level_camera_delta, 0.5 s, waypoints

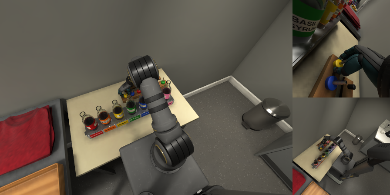R -138 686 485, 0 100 0, -97 0 -26, 21, tips 13 21 104, 17 55 105, 3 54 105. Base. Camera 733, 0 83 56, 100 0 0

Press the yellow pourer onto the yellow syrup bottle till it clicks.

R500420490500501500485t502518495i500488496m501494497 B500500500
